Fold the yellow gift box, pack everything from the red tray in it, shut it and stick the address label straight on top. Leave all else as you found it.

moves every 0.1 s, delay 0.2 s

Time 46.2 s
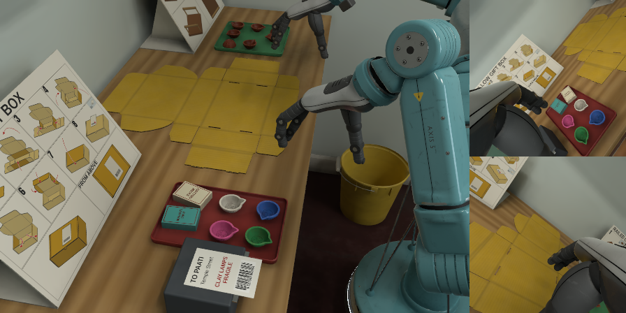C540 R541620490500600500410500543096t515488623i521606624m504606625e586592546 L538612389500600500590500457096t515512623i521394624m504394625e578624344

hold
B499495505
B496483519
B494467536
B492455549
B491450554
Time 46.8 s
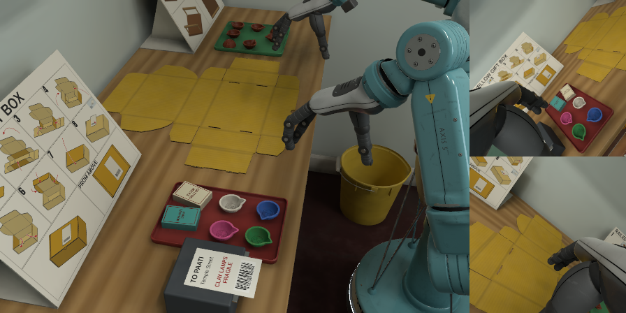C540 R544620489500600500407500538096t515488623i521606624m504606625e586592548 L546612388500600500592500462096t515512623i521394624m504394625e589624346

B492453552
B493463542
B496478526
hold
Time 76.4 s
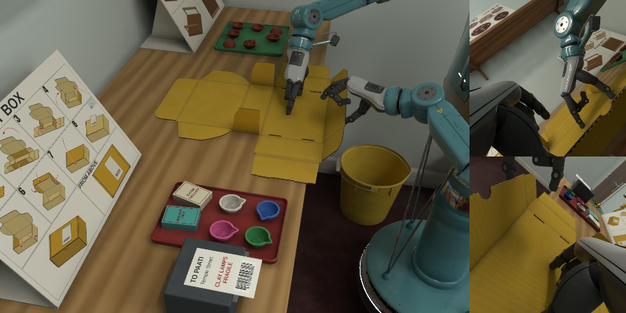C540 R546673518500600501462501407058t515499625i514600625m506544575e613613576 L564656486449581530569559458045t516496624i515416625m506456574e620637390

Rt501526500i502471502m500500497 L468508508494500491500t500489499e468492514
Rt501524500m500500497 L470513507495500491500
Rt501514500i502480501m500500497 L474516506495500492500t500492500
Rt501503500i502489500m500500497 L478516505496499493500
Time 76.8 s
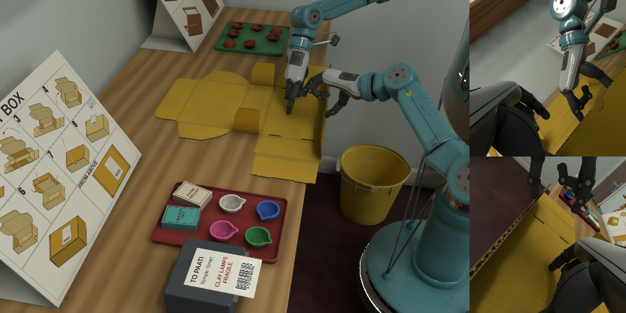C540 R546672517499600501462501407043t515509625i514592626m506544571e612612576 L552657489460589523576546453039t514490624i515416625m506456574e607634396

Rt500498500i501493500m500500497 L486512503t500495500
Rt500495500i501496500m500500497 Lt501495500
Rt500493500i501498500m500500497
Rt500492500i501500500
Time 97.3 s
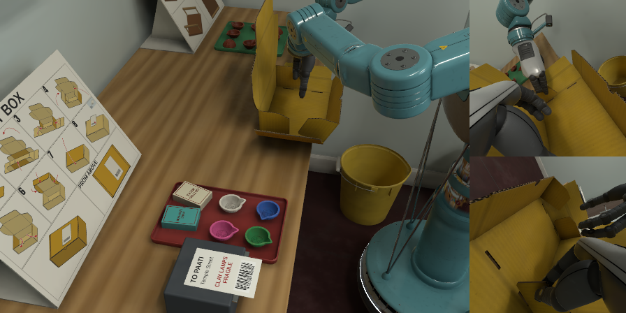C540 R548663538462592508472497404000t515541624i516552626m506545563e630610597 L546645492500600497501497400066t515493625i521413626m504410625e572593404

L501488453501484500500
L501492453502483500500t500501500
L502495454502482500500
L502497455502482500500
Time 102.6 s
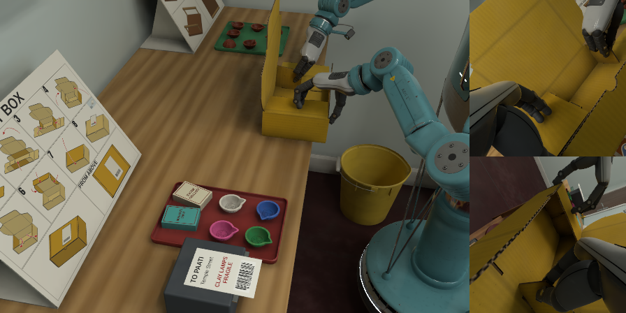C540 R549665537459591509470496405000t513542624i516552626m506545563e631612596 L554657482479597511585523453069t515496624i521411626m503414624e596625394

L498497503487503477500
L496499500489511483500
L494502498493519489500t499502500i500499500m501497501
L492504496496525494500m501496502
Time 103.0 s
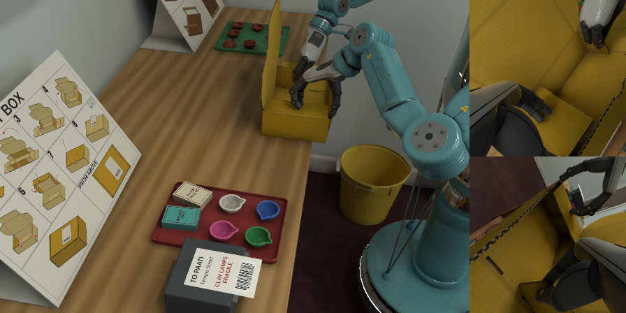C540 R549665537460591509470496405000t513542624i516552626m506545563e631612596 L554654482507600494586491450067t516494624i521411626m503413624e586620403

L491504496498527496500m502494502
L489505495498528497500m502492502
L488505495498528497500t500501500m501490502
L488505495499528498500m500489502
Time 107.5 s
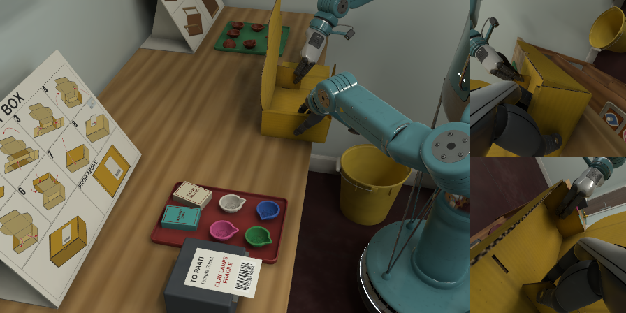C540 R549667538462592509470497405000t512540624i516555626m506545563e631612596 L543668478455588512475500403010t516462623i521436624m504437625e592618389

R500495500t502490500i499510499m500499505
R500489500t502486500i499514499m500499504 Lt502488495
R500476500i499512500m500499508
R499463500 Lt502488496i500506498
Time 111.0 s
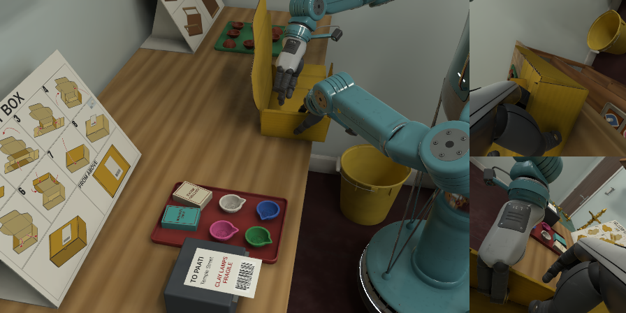C540 R535651488492599485452483414018t515524624i515570626m506543574e604610562 L543668478455588513472500404004t517459623i521439624m504441625e592617389

R500514501
R500512502
R501512503i500499500
R501516504
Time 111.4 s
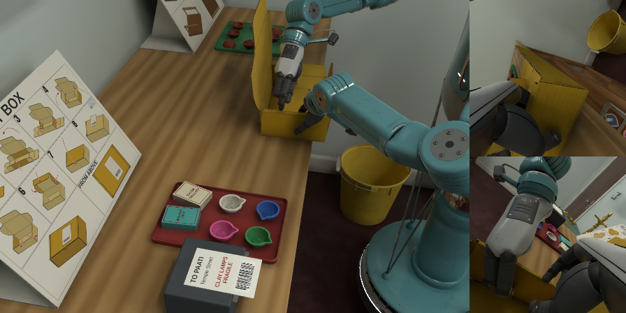C540 R535655488492598484458482411018t515524624i515570625m506543574e605611560 L543668478455588513472500404004t517459623i521439624m504441625e592617389

R501516504502500499500
Ri500498500
hold
hold
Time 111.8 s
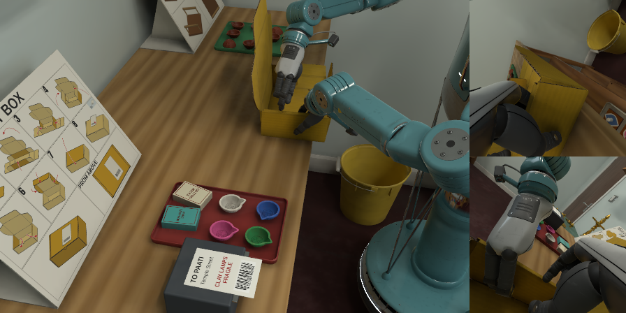C540 R535655488491598482459480411018t515524624i515571625m506543574e605612560 L543668478455588513472500404004t517459623i521439624m504441626e592617389

R501516503i500497500 L499499500t501494498i500504499m500504499
R501517503 L499498500t501500500i500500501m500501500
R501518504 Lt500501500i500499500m500499500
R501519504 L499497500t500501500i500499500m500498500
Ri500497501 L499487501500498500500t500501499i500498499m500498499
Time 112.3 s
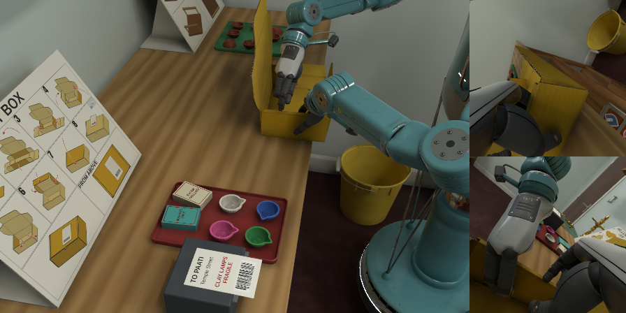C540 R535655488491598481459479411018t515524624i515570625m506543574e605612560 L544668478455588513472500404006t517460623i521438625m504440626e592617389

R501520504 L500476501500496500500t500502500i500497500m500497500
L500471501501496499500t500504500i500496500m500496500
Ri500497500 L501472499501497497500i500499500m500497500
L502478495503499493500t500502500i500501500
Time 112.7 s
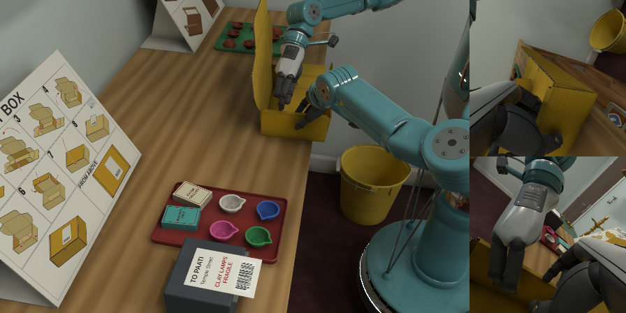C540 R535655488490598481459478412018t515524624i515570626m506543574e606612560 L544661479454588512476500403011t517463623i521436624m504437626e591615388

R501520504i500496500 L503484490505502489500t499504500m500498499
L504490488505503488500t499505501i500501501
L503495489505503489500t499506501i500499501m500499500
L502504494503502492500
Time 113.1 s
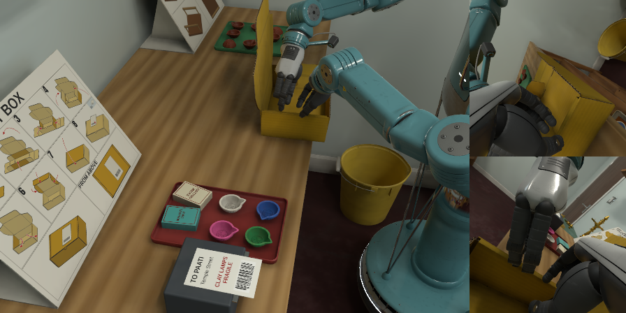C540 R535655488490598481459478412018t515524624i515570625m506543574e606612560 L546652476464592516476508403017t517467623i521436624m504434625e590611384

L499512497
L498514499t499502500i500499500
L498513498
L498513497
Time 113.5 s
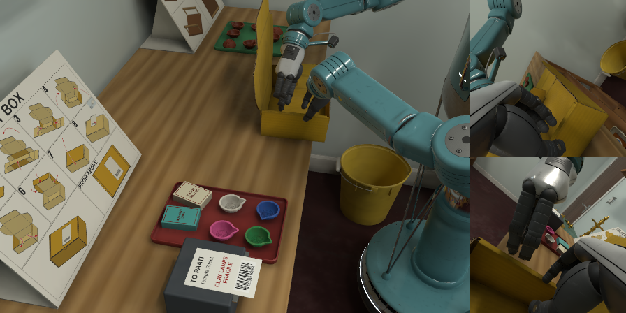C540 R535655488490598481459478412018t515524624i515569625m506543574e606612560 L548654474473594520475513404022t516471624i521435625m504433625e592612383

L497517496i500499501
L497517496
L497517496i501498502
Ri501495500
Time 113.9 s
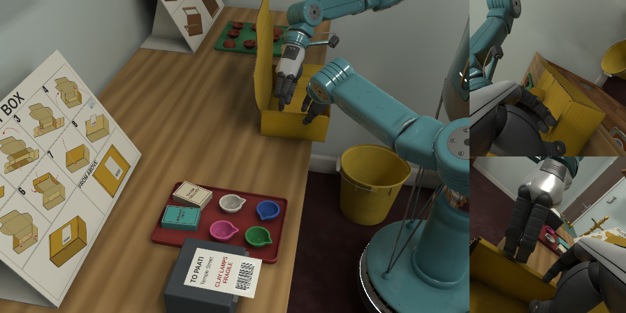C540 R535655488490598481459478412018t515524624i515570626m506543574e606612560 L548655474472593523475515405023t515472624i520435624m504433625e592612383

hold
hold
R500504502t500494501i501502500e496493502 L496504499496499500500t500507501i502491502m500494500
R501489502t500489501i501509500 L495492502494497500500t500512501i502483501m500488500
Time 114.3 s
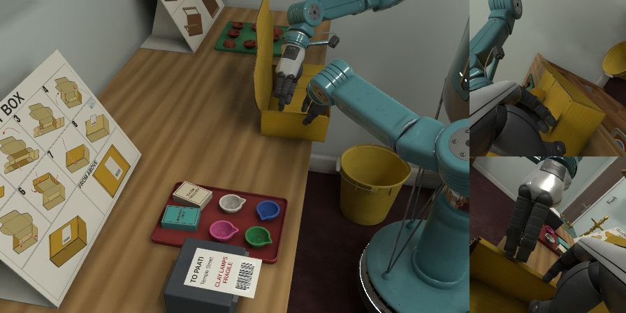C540 R535655488490598481459478412018t515524624i515570626m506543574e606612560 L548655474472593523475516405023t515472624i520434625m504433625e592612383

R504479506503501498500t500486500i501513499 L492489512491494501500t500517501i502476500m500483500
R511474515501503500500 L492489522489492501500t500513500i500485499
R521484529499505501500 L493495530490491497500i499496499
R526494539498507501500 L492500536493491491500i499503500
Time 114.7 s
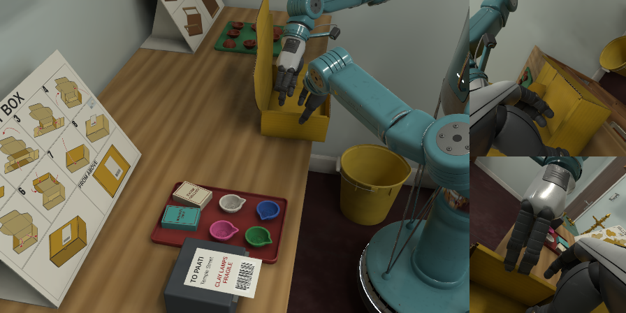C540 R538649491492598484456482412037t515511624i516582625m506543574e605609566 L545651477471595511481506402057t515488625i523412626m504418626e587611388

R529499544498508500500 L493503540496491487500i499503500
R530498544498508500500 L495504541497492485500
R534499541498506500500 L493510535497492486500
R539498538498504502500 L486519527497491486500
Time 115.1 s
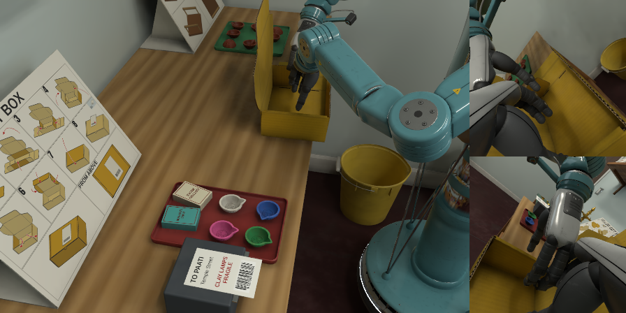C540 R547647510489598483445480419041t515509624i512587624m506543574e618611585 L546652494485599502491500400060t515491625i521415626m505415625e579612406

R544499536498503504500i504493502e549495542 L481533514498490487500
R497501496500499500500i505489503e496500497 L502497499501501500500m498501500
R493498489500497500500i507478504 L499493495500499501500
Ri504493501 Lm497498500
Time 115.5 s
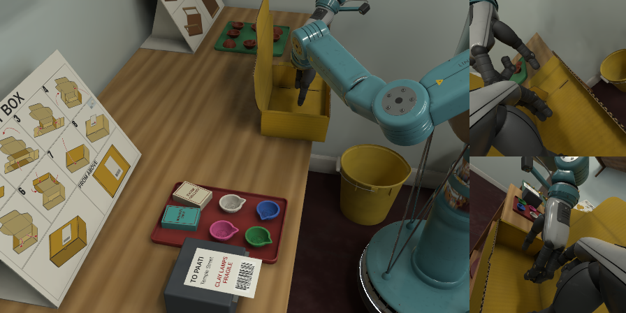C540 R554646523491598483435481427040t515509624i514584625m506543574e628610595 L546658501487599500491499400059t515491625i521415626m505418626e579614413

Ri501508501 Lm499494500
Ri501508500 Lm499495499
Ri500511500 Lm500495499
Ri500513500 L501498500500501499500m501495499
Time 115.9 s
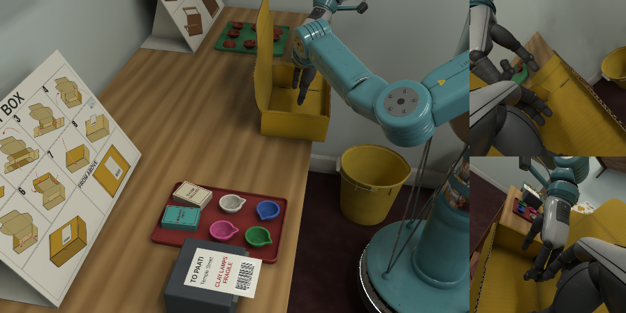C540 R553646523489598483436480426034t515509624i517574626m506543574e627610595 L547656502490599501492500400059t515491625i521415626m502418626e578614414

Ri499514500 L502498503
Ri499515500
Ri498516499 Lm502495500
Ri499517499
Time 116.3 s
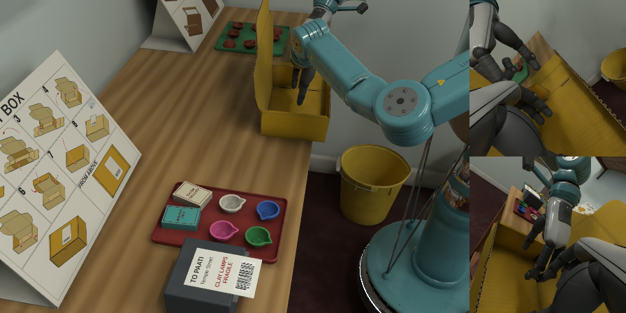C540 R553646523489598484436480426036t515509624i516577626m506543574e628610595 L546656502491600501493500400059t515491625i521415626m502417625e578614414

Ri499518499
Ri499519498 Lm503495500
Ri499520498 Lm503494500
Ri499521498
Ri499521498 Lm503494500
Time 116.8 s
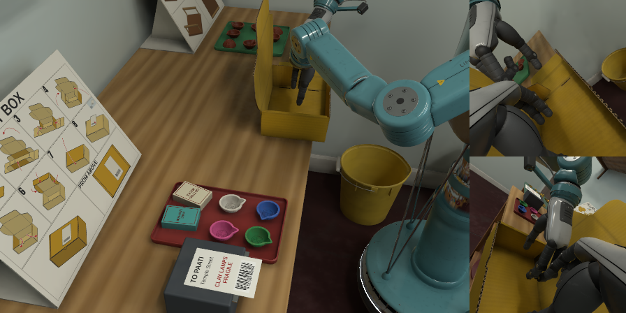C540 R553646523489598484436481425037t515509624i516580625m506543574e628610595 L546656501492600501494500400060t515491625i521415626m503416625e578614414

Ri499521498
Ri499522497
R498500499 Lm503495499
R505499515501502500500i499522497
R513497534502505501500i499521497
R515497546503508500500
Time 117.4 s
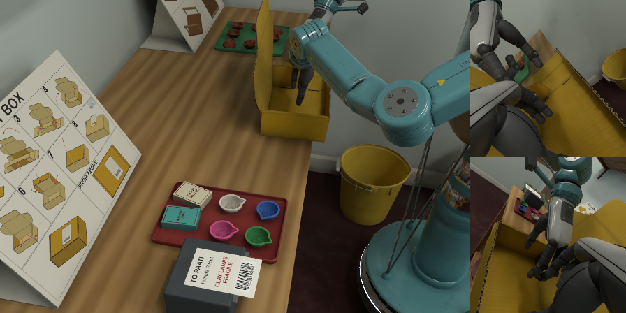C540 R554646524489598484436481425040t515509624i515584625m506543574e630610597 L545656501492600501494501400060t515491625i521415626m504415625e578614414

R513500548504510497500i499498501 Lm500501500
R507502547504513495500i500485503 Lm498504501
R502504546505515494500i501483502
R497505545505516493500i501488501
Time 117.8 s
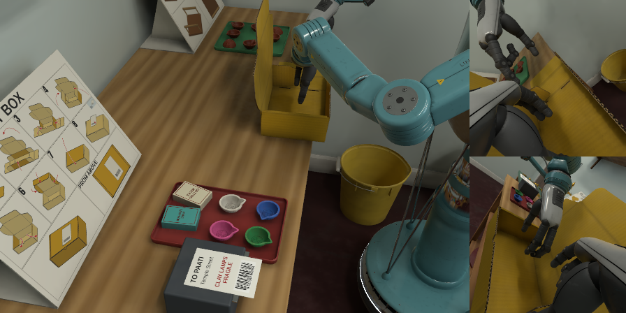C540 R559645543489599490427485433048t515509624i514600623m506543574e641605606 L547656502491600501492500400062t515491625i521415626m506412625e578614415

R494507544505516493500
R488513539506515493500
R481519533507514494500
R473526526507512495500
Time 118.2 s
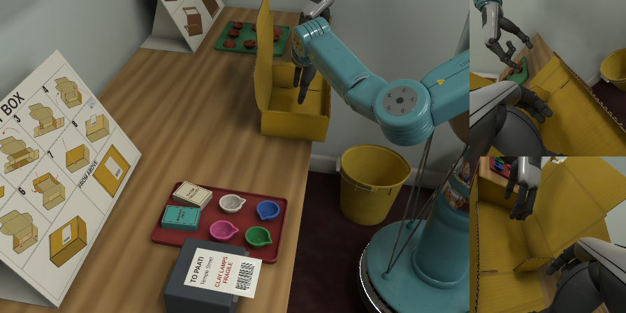C540 R558648562497600498413497451040t515509624i515585625m506543574e643602608 L547656502491600501491500400061t515491625i521415626m504415626e578614415

R467532521507511495500
R470535514506508496500
R477534509505505498500
R488523505503503500500
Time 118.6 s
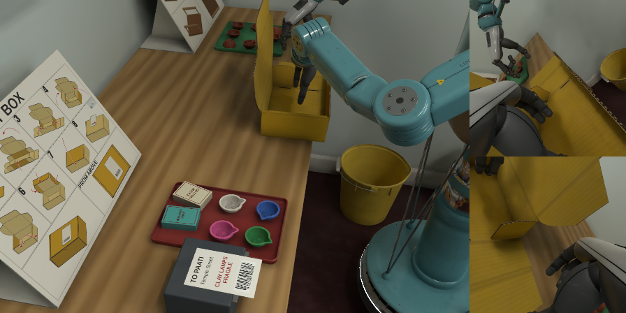C540 R547660573506600507406508467040t515509624i515585625m506543574e633607601 L547656502491600501491500400061t515491625i521415626m504415626e578614415

hold
hold
R500500499
hold
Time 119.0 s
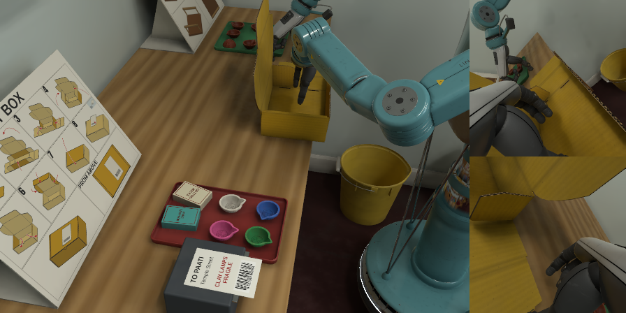C540 R543667575508599510405510471040t515509624i515585625m506543574e630609598 L547656502491600501491500400061t515491625i521415626m504415626e578614415

hold
R501507500
R502514501499501499500
R504514501
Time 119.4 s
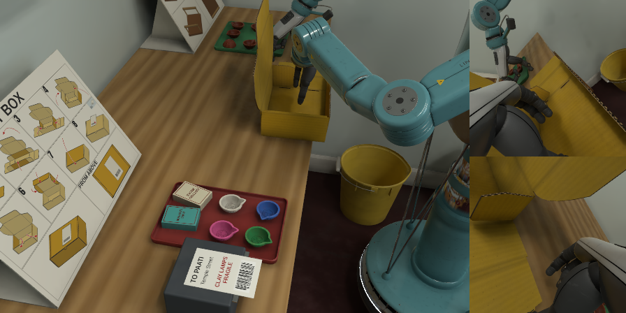C540 R543668574507599510405510471040t515509624i515585625m506543574e630609598 L547656502491600501491500400061t515491625i521415626m504415626e578614415

R506509499500500500500
R509504498
R512501498e509497507
R514501498i500499500
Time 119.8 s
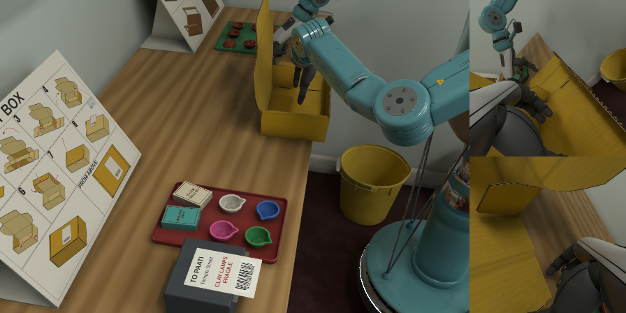C540 R545672574508599510405510471040t515509624i515585625m506543574e632611598 L547656502491600501491500400061t515491625i521415626m504415626e578614415

R513499498 L499502500
R510490499499500500500i500498500 L497513500499499498500
R510479499498499501500 L493524501498498496500
R522478498497497504500 L491529501498497495500
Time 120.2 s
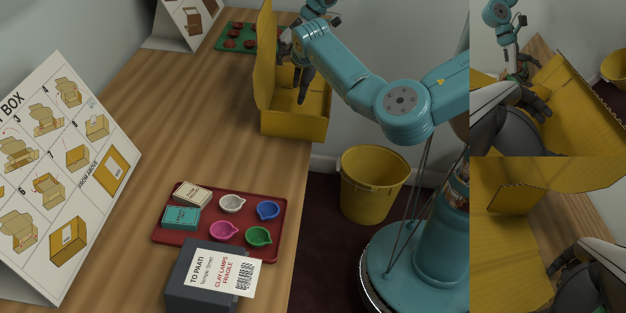C540 R550671573508599509405510471040t515509624i515585625m506543574e636609601 L546658502492600501492500400061t515491625i521415626m504415626e578614415

R538484495495495508500 L492528501499497495500
R549489494493494509500i500501500 L494525500499498496500
R552490493493493510500 L497520501
R552492492493493510500 L498516500
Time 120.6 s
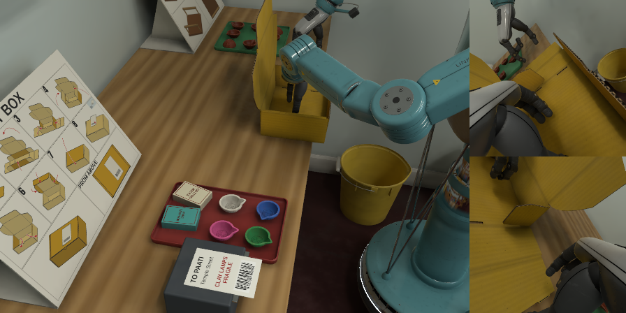C540 R564663572498600503406499465040t515509624i515584625m506543574e652604610 L543669502499600498495498400061t515491625i521415626m504415626e580617421

R551493490492493510500 L499513500500500500500
R549498486492492510500 L499510498
R545504482493491510500 Lm499499500
R535509476494491508500
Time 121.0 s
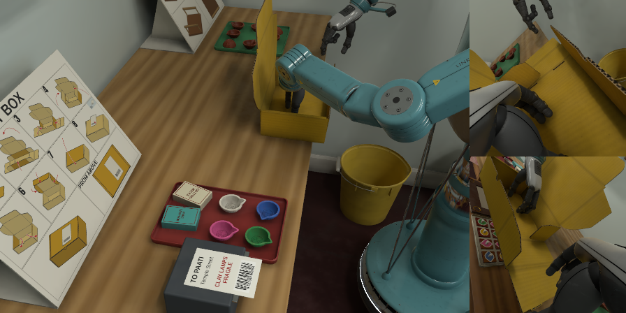C540 R585660567482598492412481457040t515509624i515585625m506543574e672592616 L543672503500600500495500400059t515491625i521416625m505417625e581618422

R523511471495492506500
R503513468497495504500
R489513469 Lm499498501
R488509480 L500509498
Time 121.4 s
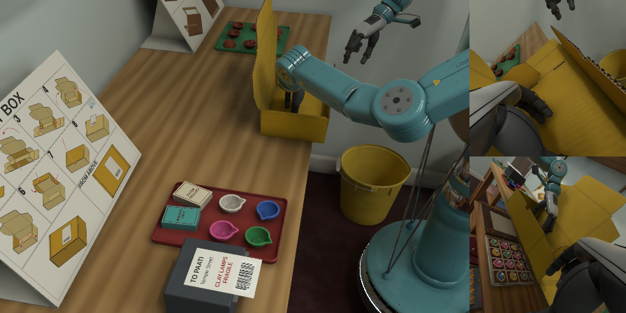C540 R594664555474595484420469449040t515509624i515585625m506543574e677594615 L543672503500600500495500400059t515491625i521416625m504416625e580618422

R494503493
Lm500498501
Lt500499500i499498500
Lm500497501
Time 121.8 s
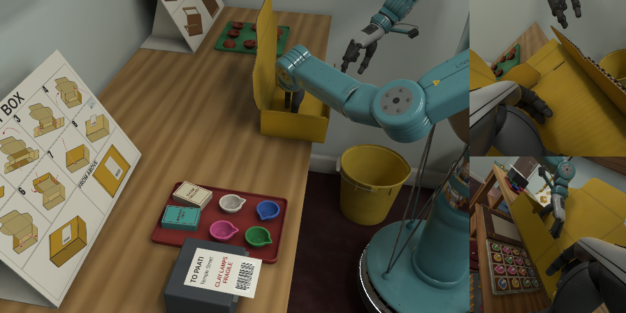C540 R591666550474595484420469449040t515509624i515585625m506543574e675601613 L543672503500600500495500400060t515491624i521416625m504416625e580618422

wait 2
R499501501
Li499498500m500497501
R499501501
hold
Lm500496501
Li499498500
R492500502
R479499506500501500500 Lt500499499
R469498505500505499500 Li499498500
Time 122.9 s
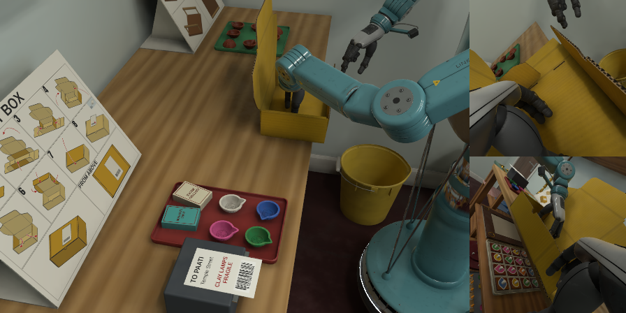C540 R591666550474595484420469449040t515509624i515585625m506543574e674601613 L543672503500600500495500400060t515491624i521416625m504416625e580618422

R466497500500509499500e481519492 L500509498
R469497491501512497500
R472497484503515495500 Lt500501501m500496502
R477496480503517493500
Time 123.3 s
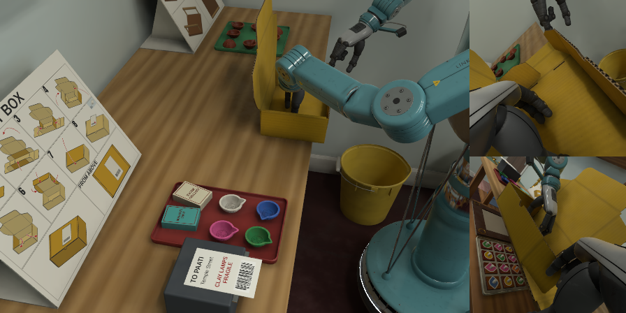C540 R579666551474596486415470456039t515509624i515584625m506543574e666608610 L543673503500600500495500400059t515490624i521416625m504416625e581618422

R482496477503517492500
R487496476503516491500
R490496475502516489500 Lt499501500i500499500
R494496473502515489500 Li501500500
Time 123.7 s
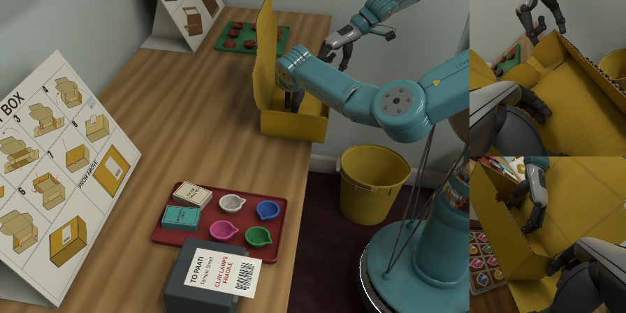C540 R571664543482598495405481476039t515509624i515584625m506543574e656623598 L543672503500600500495500400059t516490624i520415625m504417625e580618422

R498497469502514489500 Lm499495502
R503498468501513492500 Lm499494502
R509500469501511495500
R515502473500508497500i501501500
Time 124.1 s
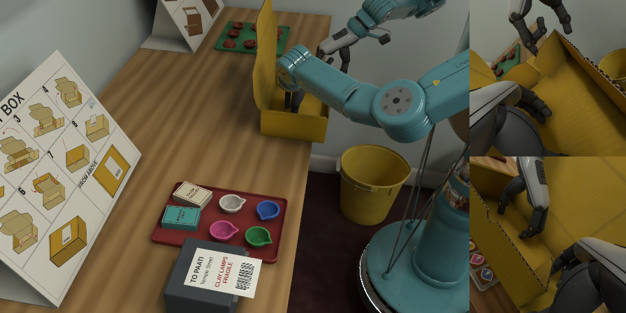C540 R570662531497600499400497497040t515509624i515584625m506543574e643632584 L543672503500600500495500400059t516490624i521415625m504417625e580618422

R517502479500504499500i501500501 Lt499502500i500501501
R514502487
Lm499493502
R502501499500500499500
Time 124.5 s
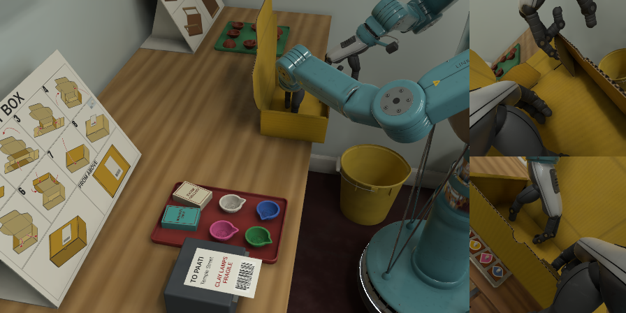C540 R576663521499600500400500507041t515509624i515586626m506543574e643636576 L543672503500600500495500400060t515491624i521415626m504416625e580618422

Ri501496500 Lt500499500i500499500m499496501
Ri501495500 Lt500495500i500501500m499500500
Ri501494500 Lt501490500i500504500m500502500
Ri501493500
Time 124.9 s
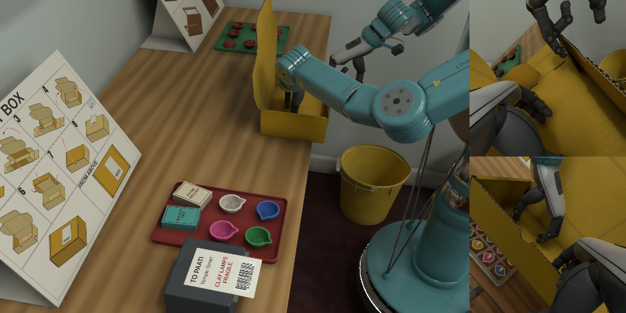C540 R577662521500600500400500508042t515509624i515588626m506543574e643636576 L543672503500600500495500400061t515491624i521414626m504416625e581618422

R498499500500498500500i501493500 Lm500502500
R492487502500493503500i501493500e494491511 Lt500495500m500501500
R486473507500487506500i501493500e491484521 Lt500498500i500503500
R487471515499485509500 Lt500499500i500502500m499500500
